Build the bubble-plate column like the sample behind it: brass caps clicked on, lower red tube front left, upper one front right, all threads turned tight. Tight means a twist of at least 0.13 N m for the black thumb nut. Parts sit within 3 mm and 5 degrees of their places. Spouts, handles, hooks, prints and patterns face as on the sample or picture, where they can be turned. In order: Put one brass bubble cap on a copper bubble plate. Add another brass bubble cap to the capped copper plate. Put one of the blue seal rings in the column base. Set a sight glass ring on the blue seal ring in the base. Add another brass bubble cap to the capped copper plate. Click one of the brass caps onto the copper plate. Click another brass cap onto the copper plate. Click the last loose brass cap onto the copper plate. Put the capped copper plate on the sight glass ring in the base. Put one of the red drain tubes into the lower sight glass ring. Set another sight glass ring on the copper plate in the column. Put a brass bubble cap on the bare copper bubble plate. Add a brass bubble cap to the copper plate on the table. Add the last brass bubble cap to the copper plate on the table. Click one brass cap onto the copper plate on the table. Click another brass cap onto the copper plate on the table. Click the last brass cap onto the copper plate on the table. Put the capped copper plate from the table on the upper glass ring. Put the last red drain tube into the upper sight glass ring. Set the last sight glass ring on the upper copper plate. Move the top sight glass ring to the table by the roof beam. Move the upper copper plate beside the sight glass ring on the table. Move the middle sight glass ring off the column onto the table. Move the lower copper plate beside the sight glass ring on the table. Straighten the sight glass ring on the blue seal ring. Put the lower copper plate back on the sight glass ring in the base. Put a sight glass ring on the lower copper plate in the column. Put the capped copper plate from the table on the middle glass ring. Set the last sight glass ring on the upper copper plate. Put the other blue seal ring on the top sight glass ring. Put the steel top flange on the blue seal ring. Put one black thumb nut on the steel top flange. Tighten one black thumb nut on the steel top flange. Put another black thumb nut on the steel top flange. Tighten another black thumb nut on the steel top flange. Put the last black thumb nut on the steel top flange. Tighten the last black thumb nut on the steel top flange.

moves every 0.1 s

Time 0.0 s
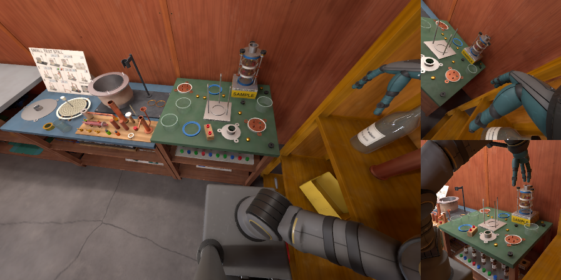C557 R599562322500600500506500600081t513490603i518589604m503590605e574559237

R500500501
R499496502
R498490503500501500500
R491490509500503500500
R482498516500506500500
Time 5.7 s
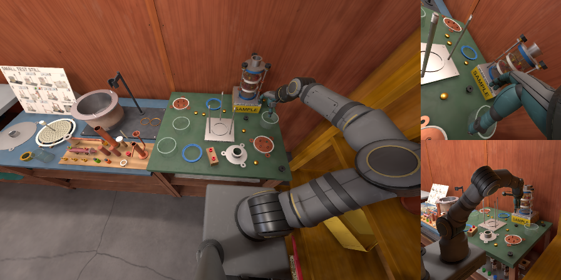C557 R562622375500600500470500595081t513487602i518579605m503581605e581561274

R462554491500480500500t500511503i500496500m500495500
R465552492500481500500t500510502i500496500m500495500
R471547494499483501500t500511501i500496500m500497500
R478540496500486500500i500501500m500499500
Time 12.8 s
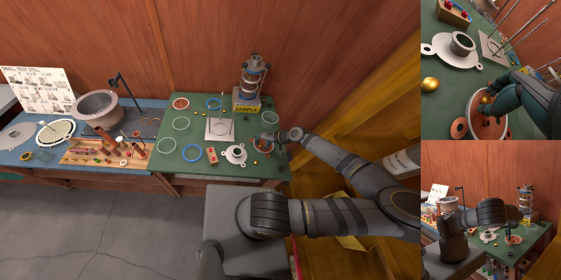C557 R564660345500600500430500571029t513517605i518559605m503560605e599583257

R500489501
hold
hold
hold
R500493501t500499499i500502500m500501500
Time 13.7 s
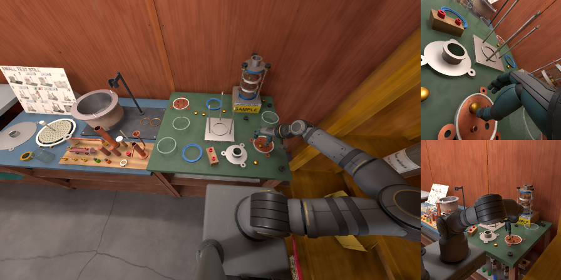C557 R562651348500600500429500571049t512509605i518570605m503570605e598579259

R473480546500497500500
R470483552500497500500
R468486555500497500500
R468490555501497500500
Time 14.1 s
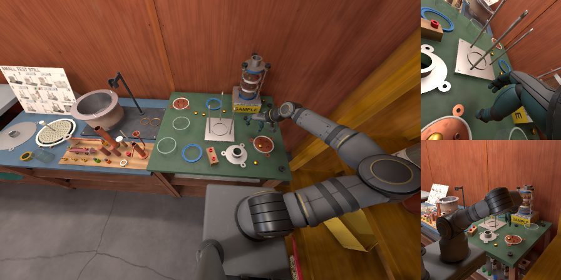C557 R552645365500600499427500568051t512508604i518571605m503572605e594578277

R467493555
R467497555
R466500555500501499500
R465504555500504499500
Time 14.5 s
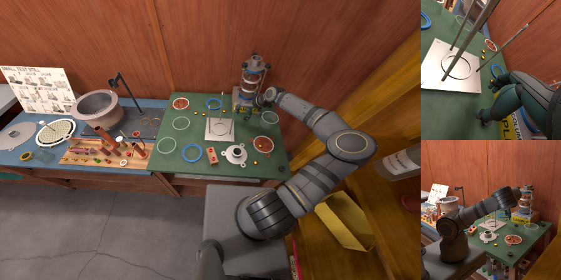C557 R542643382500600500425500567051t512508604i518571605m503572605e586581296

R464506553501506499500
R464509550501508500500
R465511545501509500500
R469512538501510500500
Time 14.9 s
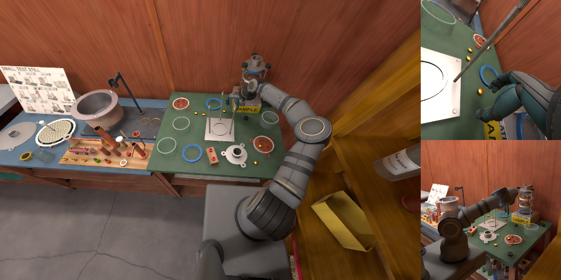C557 R527645402500600499431501573051t512508604i518571605m503572605e572587312

R475513530501510500500
R483512520501509499500
R490511512501506500500
R495506506
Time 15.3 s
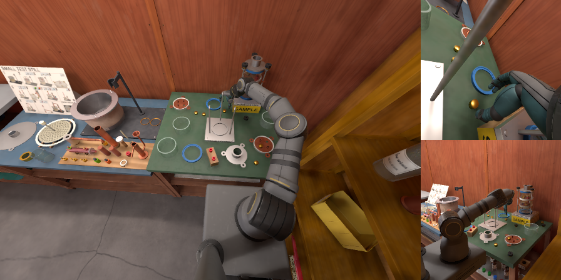C557 R520649410500600499439501579051t512508604i518571605m503572605e562591318

hold
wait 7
R501499500
hold
hold
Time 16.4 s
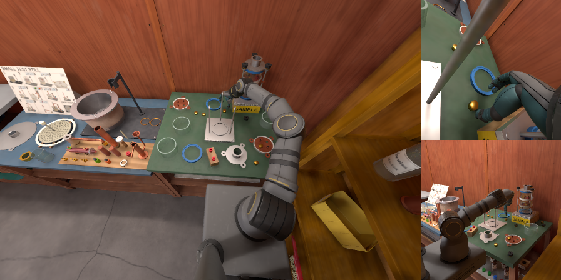C557 R519650411500600500440500580051t512508604i518571605m503572605e562591319

R501510499500501500500t500506500i500495500m500495500
R501520499
R501528498t500506500i500495500m500495500
R501528499t500505500i500495500m500495500
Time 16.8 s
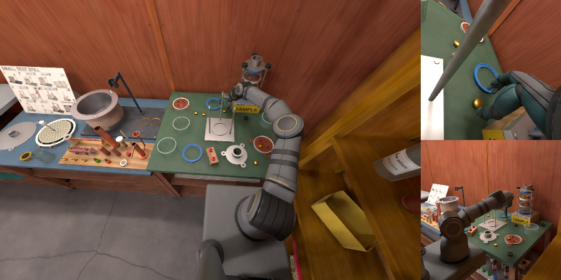C557 R519656411500600500441500580042t513513604i518567605m503567605e562593319

R501524499t500504500i500495500m500495500
R501518500t500504500i500495500m500495500
R500510500t500504500i500495500m500495500
Rt500504500i500495500m500495500
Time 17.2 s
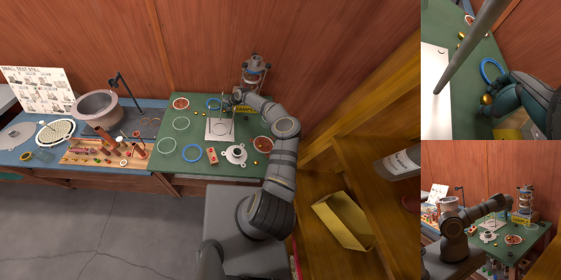C557 R519663411500600500441500580033t513517604i518562605m503562605e562597320

R500500500t500504500i500495500m500495500
Rt500504500i500495500m500495500
Rt500504500i500495500m500495500
Rt500504500i500495500m500495500
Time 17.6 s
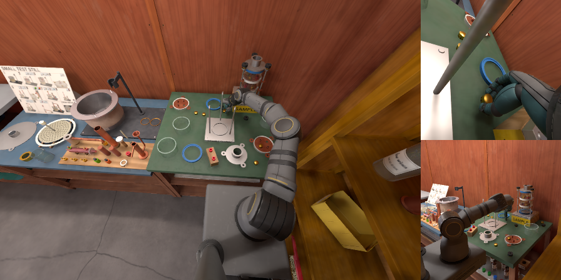C557 R519663411500600500441500580021t513522604i518555605m503555605e562597320

Rt500504500i500495500m500495500
Rt500499500i500497500m500497500
Rt500504499i500498499m500499499
R501498500t501509498i500496499m500499499
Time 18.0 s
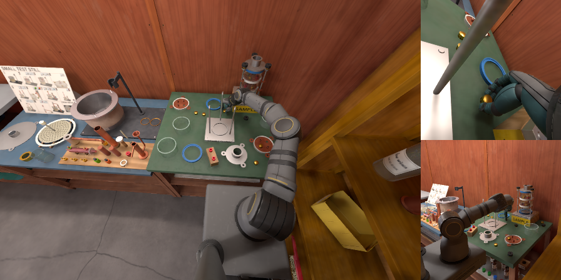C557 R519663411500600500441500580018t513522605i518552605m503552606e562597320

R501492499t501512497i500496498
R502483497500498500500i500494498m500496499
R508476489500494500500
R517473479500488500500m501495498
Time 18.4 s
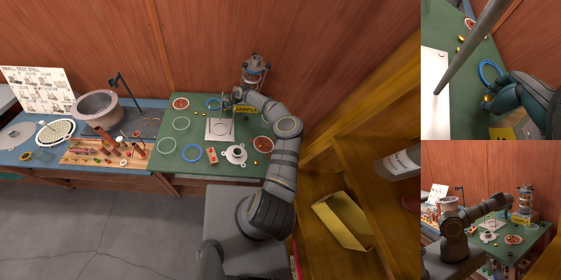C557 R520659410500600500439500579015t513525604i518552605m503553606e564594319

R528474466500486500500m501495498
R535477456500486500500
R539483449499489500500
R541489446499492500500
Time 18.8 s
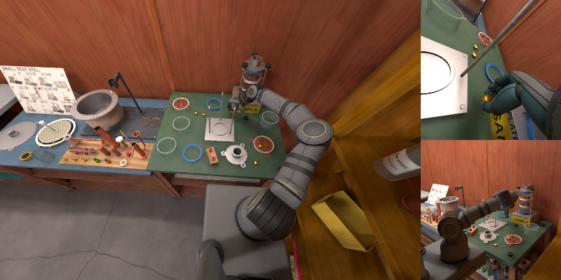C557 R531651396501600501427500568015t513525604i518551605m503553605e578588308

R542494445
R543497445
R544501446499502500500
R544504446499503500500
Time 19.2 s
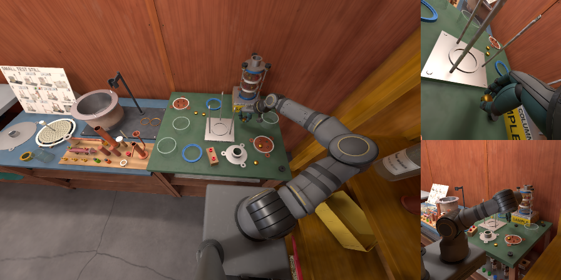C557 R546649377501600501425500566015t513525604i518551605m503553605e591583290

R543506448499505500500
R540508451499505501500
R535511458499504501500
R529512467499503500500
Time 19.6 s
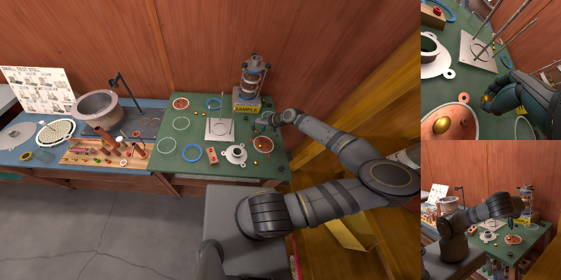C557 R560652360500600501429500570015t513525604i518551605m503553605e598581271

R520512478499502500500
R513510486
R506507493
hold
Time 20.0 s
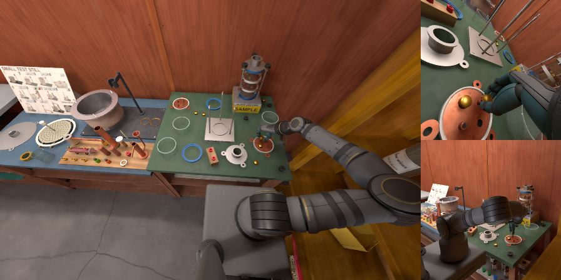C557 R566656354500600500430500571015t513525604i518551605m503553605e599583264

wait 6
R500500501
hold
hold
R499500501
hold
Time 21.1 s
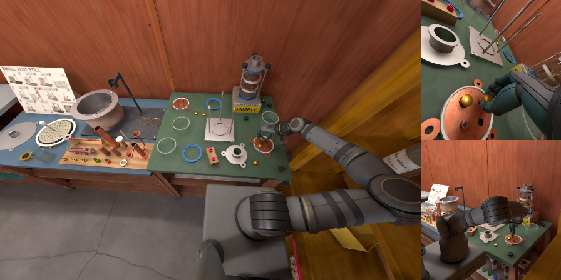C557 R566656354500600500430500571015t513525604i518551605m503553605e599583265

hold
hold
R499505501
R498510501
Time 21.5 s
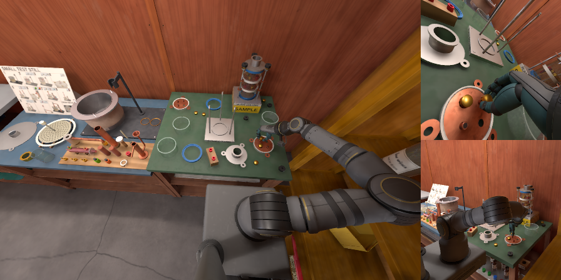C557 R566657354500600500430500571015t513525604i518551605m503553605e599583265

R498514501
R499512501
R500508501
hold
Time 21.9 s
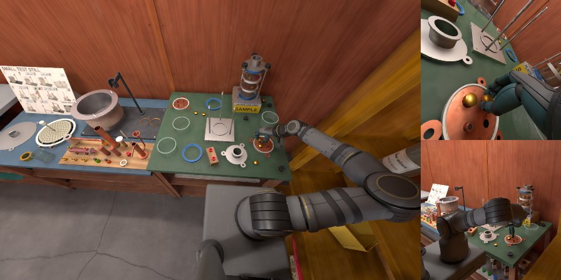C557 R565661354500600500430500571015t513525604i518551605m503553605e600585266

hold
hold
R500501500t500504499i499498499m500497499
Rt500501500i500500501m500499500
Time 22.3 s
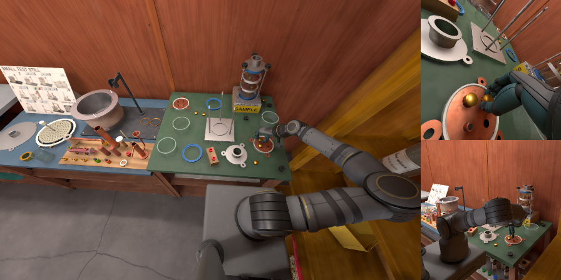C557 R565661354500600500430500571016t513524604i518552605m503553605e600585266

Rt500499500i500501500m500501500
R500500500t500499500i500502500m500502500
R500499500t500498500m500503500
R500498501t500497500i500503500m500503500
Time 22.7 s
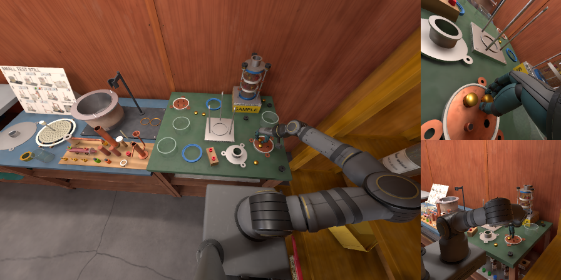C557 R565661354500600500430500571020t513522604i518554605m503555606e600585266

R500493501t500494500i500507500m500507500
R500489501t500496500i500507500
R500488500
R500490500
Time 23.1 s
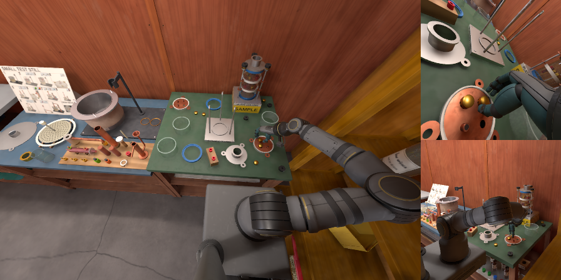C557 R565658354500600500430500571031t513518604i518561605m503562606e599583266

R500494500
hold
hold
hold
R499493500500498500500t500497500i500503500m500502500
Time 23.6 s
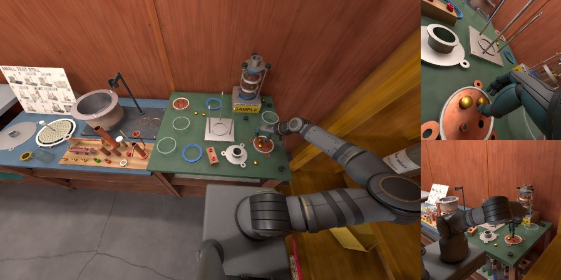C557 R565657354500600500430500571031t513518604i518561605m503562606e599583265

R496487500500496500500t500493500i500507500m500506500
R486483498500491500500
R473484495500486500500
R460486493500481500500
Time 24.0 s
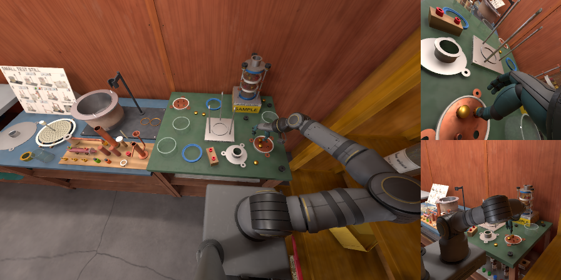C557 R559651353500600500422500562044t513511604i518567605m503567606e599582265

R452488492500479500500
R447490491500478500500
R445492491500479500500
R443493491500479501500
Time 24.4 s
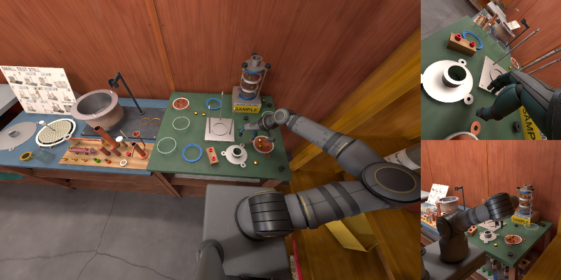C557 R541648349501600500408501540044t513511604i518568605m503568606e598582271

R443493491500479501500
R443494491500478501500e492506534
R443495492500478500500
R444496493500478500500
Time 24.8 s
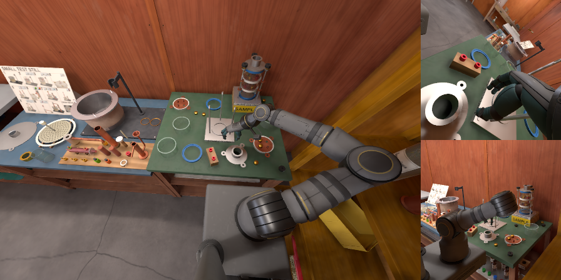C557 R521646346501600500401500514044t513511604i518568605m503568606e595583283

R445497493500479500500
R447498494500479501500
R449499494500479501500
R451501495500479501500
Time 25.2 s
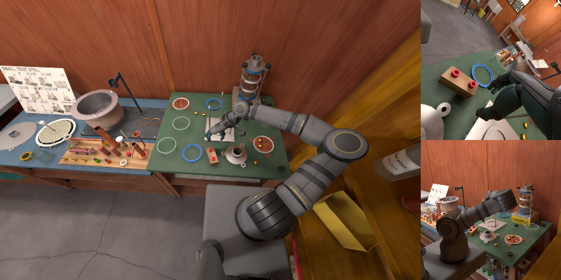C557 R502645344500600500401500488044t513511604i518568605m503568606e587584298

R454502495500479500500
R458504495500480500500
R464505496500481500500e468505528
R474506497500483501500e473503521
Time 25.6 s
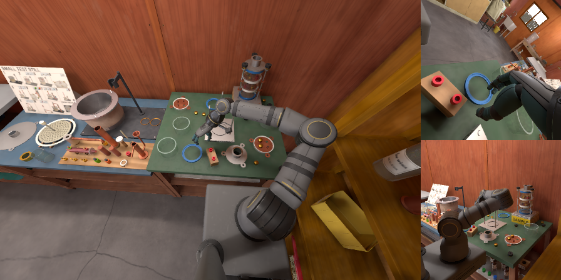C557 R487647342500600500407500464044t513511604i518568605m503568606e576587310

R483506499500487501500e480502514
R492504499500492501500e490505508
hold
R500500500
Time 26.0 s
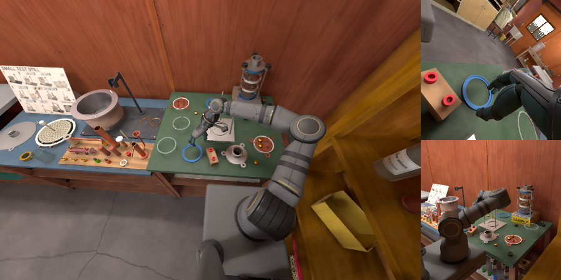C557 R484648342500600500411500455044t513511604i518568605m503568606e571588314

hold
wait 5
R501509499t500506500i500495500m500494500
R502519498500500499500
R502527497t500506500i500495500m500494500e498504503
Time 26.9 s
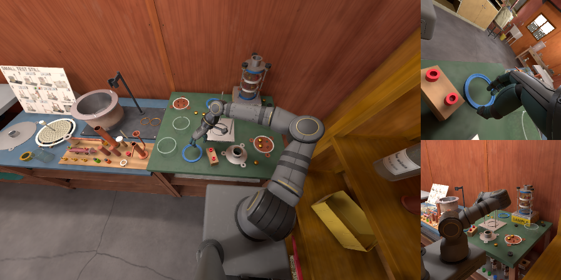C557 R484652341500600500411500455036t513515605i518564605m503563606e571589314

R501527498t500505500i500495500m500494500e495500503
R501526499t500504500i500495500m500494500
R501523499t500504500i500495500m500494500
R501518500t500504500i500495500m500494500
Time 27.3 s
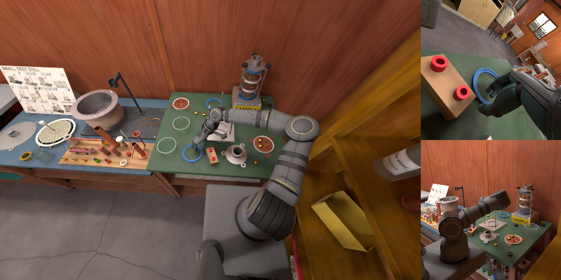C557 R485662341500600500411500455025t513520605i518558605m503556606e569591315

R501513500t500504500i500495500m500494500
R500507500t500505500i500495500m500494500
Rt500505500i500495500m500494499
R501501500t500505500i500495500m500494500
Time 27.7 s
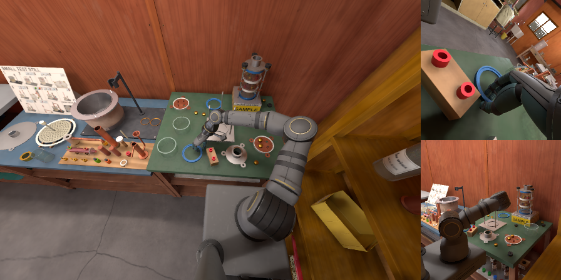C557 R484664341500600500411500455014t513524605i518552605m503549605e569592316

Rt500505500i500495500m500494500
Rt500506500i500495500m500495500
Rt500507500i500495500m500494500
Rt499507499i500495500m500493499
